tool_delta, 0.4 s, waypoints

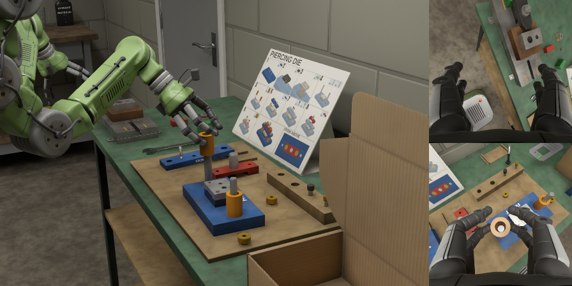R -27 440 1296, 67 73 -15, -22 0 -97, 27, tips 18 -21 147, 18 21 147, -18 23 147, -18 -23 147. L -480 451 1803, 32 87 37, 94 -34 -1, 126, tips 18 74 147, 18 -74 147, -18 -74 147, -18 74 147. Base. Camera 616, -1 34 94, 100 4 0

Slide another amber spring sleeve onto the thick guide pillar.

R497501503500500500501i500500500m500486496r500515495 L500500500 B500500500
